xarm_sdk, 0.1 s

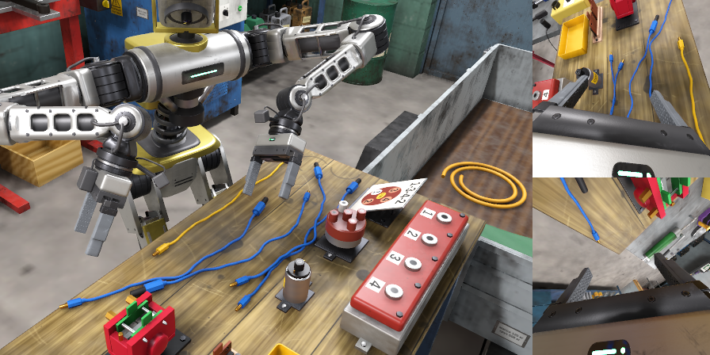R 371 -417 170, 17 -55 -82, 93 -19 33, 110. L 418 -54 144, 37 -63 -68, -89 -3 -45, 110. Base. Camera 1054 -646 767, -61 56 -56, 64 76 7
right.set_servo_cartesian([370.7, -416.8, 170.0, 158.2, 28.5, 67.3])
right.set_gripper_position(850)
left.set_servo_cartesian([418.3, -54.1, 144.5, -146.7, -35.1, -108.8])
left.set_gripper_position(850)
base.move(0.0, 0.0, 0.0)

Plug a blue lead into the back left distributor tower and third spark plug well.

right.set_servo_cartesian([363.2, -419.3, 171.8, 161.6, 31.6, 70.2])
left.set_servo_cartesian([418.3, -54.1, 144.1, -146.7, -35.1, -108.7])
